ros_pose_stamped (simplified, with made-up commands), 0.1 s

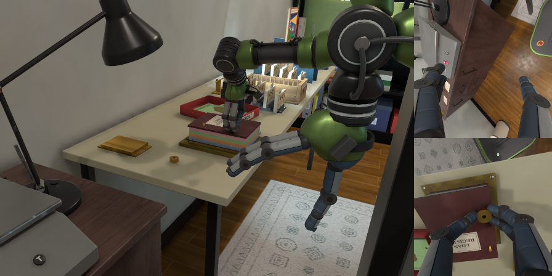R 289 -368 893, 0 1 -100, 43 90 1, 17, tips 0 -17 145, 12 16 146, -12 17 146. L 233 219 1014, 59 -1 -81, -81 0 -59, 126, tips 0 75 145, 12 -74 147, -12 -74 147. Base. Camera 306 674 1286, 6 -92 -39, -100 -8 3
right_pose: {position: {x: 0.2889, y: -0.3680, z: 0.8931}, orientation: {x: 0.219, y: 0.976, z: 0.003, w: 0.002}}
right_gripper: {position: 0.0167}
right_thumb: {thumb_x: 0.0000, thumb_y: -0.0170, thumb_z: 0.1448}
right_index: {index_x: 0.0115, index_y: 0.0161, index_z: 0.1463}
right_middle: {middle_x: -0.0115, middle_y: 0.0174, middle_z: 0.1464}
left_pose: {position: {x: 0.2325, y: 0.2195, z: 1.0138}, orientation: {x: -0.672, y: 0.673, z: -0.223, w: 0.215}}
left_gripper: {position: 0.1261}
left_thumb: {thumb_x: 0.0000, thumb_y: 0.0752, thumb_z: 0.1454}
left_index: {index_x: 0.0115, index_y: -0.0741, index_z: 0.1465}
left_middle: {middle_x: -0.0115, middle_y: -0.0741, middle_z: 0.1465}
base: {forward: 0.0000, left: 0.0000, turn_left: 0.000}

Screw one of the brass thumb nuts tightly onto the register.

right_pose: {position: {x: 0.2882, y: -0.3684, z: 0.8939}, orientation: {x: 0.494, y: 0.869, z: 0.000, w: -0.001}}
right_gripper: {position: 0.0022}
right_thumb: {thumb_x: 0.0000, thumb_y: -0.0130, thumb_z: 0.1433}
right_index: {index_x: 0.0115, index_y: 0.0136, index_z: 0.1452}
right_middle: {middle_x: -0.0115, middle_y: 0.0134, middle_z: 0.1453}
left_pose: {position: {x: 0.2326, y: 0.2193, z: 1.0139}, orientation: {x: -0.672, y: 0.673, z: -0.223, w: 0.215}}
base: {forward: -0.0002, left: 0.0000, turn_left: 0.000}
